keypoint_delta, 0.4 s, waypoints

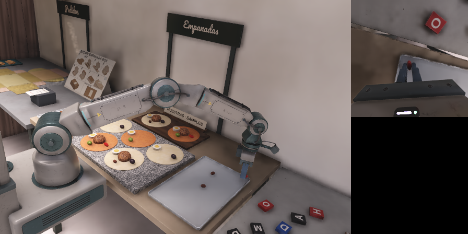R 326 629 876, -1 100 0, -36 -1 -93, 12. Base. Camera 1489, 4 42 91, 100 -9 0

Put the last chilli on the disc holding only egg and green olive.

R500484500498500496501500504 B500500500
